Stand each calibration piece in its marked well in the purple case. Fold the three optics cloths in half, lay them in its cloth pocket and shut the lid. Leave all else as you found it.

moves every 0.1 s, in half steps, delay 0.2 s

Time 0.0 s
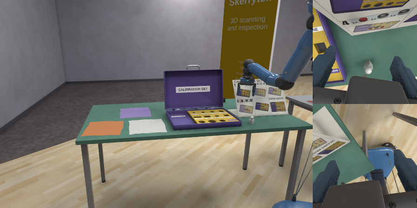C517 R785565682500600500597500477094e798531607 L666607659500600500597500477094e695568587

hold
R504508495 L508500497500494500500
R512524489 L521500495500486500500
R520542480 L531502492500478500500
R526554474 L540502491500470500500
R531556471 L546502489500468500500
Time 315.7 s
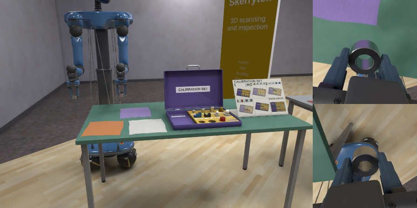C517 R325618708500600500401500484044e312573786 L422618724500600500401500484052e418573803

B501475521
B501472524
B501469527
B502466529
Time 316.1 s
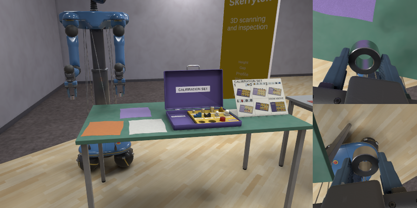C517 R322618704500600500403500478044e305573782 L418618726500600500402500479052e410573804

B502463531
B503460534
B503457536
B503455538
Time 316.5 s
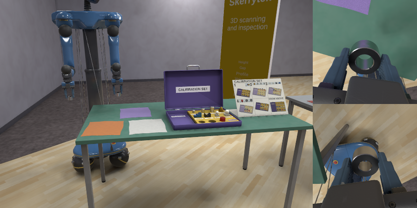C517 R318618697501600500405500469044e295573774 L412618728500600500405500469052e397573805

B503453540
B503450542
B503447545
B504446546
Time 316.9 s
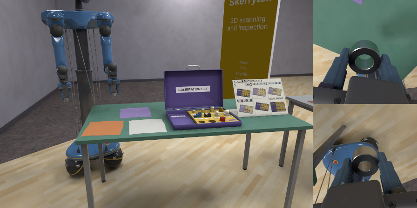C517 R314618688501600500410501457044e282573761 L404618730500600500409500458052e380573804

B504444547
B504443548
B505442550
B505440552
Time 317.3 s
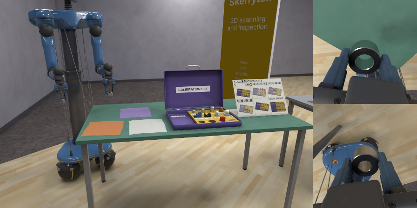C517 R311618677501600500417501445044e269573745 L394618731500600500416500445052e360573801

B505439552
B505438552
B505437553
B504436554
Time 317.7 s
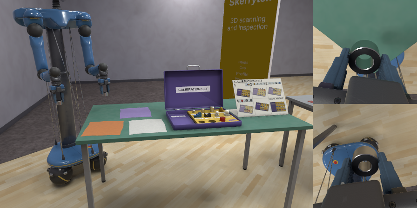C517 R310618664501600500427500432044e258573724 L383618731500600500426500433052e338573795

B505436555
B505437555
B505437554
B505436554
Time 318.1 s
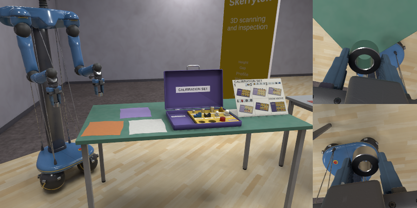C517 R311618650501600500439501421044e249573701 L371618728500600500438500421052e316573784

B505436554
B505437554
B505438553
B505439552
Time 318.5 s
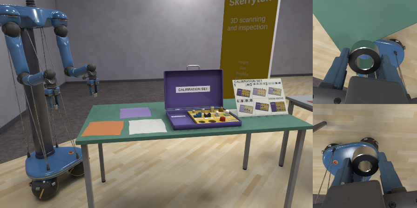C517 R314618636500600500453501412044e245573676 L360618724500600500453500412052e297573769

B504440551
B504441550
B504443549
B504444548
